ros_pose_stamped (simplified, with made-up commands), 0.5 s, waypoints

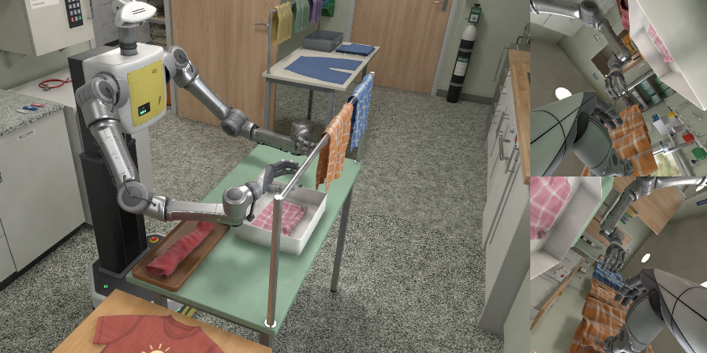R 793 -123 1059, 90 42 9, -43 88 19, 60, tips 12 13 134, 25 89 135, 7 89 136, -12 89 131. L 795 131 1042, 91 -41 9, 42 89 -19, 59, tips 12 -13 134, 25 -88 135, 7 -89 136, -12 -89 132. Base. Camera 1186 -1383 1847, -32 80 -51, 92 39 4
right_pose: {position: {x: 0.7929, y: -0.1227, z: 1.0590}, orientation: {x: -0.080, y: 0.669, z: 0.228, w: 0.703}}
right_gripper: {position: 0.0601}
right_thumb: {thumb_x: 0.0123, thumb_y: 0.0126, thumb_z: 0.1344}
right_index: {index_x: 0.0247, index_y: 0.0887, index_z: 0.1354}
right_middle: {middle_x: 0.0066, middle_y: 0.0890, middle_z: 0.1356}
right_ring: {ring_x: -0.0117, ring_y: 0.0887, ring_z: 0.1312}
left_pose: {position: {x: 0.7948, y: 0.1309, z: 1.0425}, orientation: {x: 0.080, y: 0.670, z: -0.223, w: 0.703}}
left_gripper: {position: 0.0588}
left_thumb: {thumb_x: 0.0125, thumb_y: -0.0135, thumb_z: 0.1341}
left_index: {index_x: 0.0253, index_y: -0.0883, index_z: 0.1353}
left_middle: {middle_x: 0.0067, middle_y: -0.0886, middle_z: 0.1355}
left_ring: {ring_x: -0.0116, ring_y: -0.0891, ring_z: 0.1317}
base: {forward: 0.0000, left: 0.0000, turn_left: 0.000}

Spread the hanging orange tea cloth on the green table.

right_pose: {position: {x: 0.8590, y: -0.1112, z: 1.0623}, orientation: {x: -0.086, y: 0.668, z: 0.231, w: 0.702}}
right_gripper: {position: 0.0596}
right_thumb: {thumb_x: 0.0120, thumb_y: 0.0127, thumb_z: 0.1344}
right_index: {index_x: 0.0247, index_y: 0.0882, index_z: 0.1354}
right_middle: {middle_x: 0.0066, middle_y: 0.0891, middle_z: 0.1356}
right_ring: {ring_x: -0.0117, ring_y: 0.0888, ring_z: 0.1312}
left_pose: {position: {x: 0.8615, y: 0.1210, z: 1.0419}, orientation: {x: 0.086, y: 0.669, z: -0.231, w: 0.701}}
left_gripper: {position: 0.0591}
left_thumb: {thumb_x: 0.0129, thumb_y: -0.0132, thumb_z: 0.1342}
left_index: {index_x: 0.0252, index_y: -0.0884, index_z: 0.1353}
left_middle: {middle_x: 0.0067, middle_y: -0.0892, middle_z: 0.1355}
left_ring: {ring_x: -0.0116, ring_y: -0.0892, ring_z: 0.1317}
base: {forward: 0.0000, left: 0.0002, turn_left: 0.000}
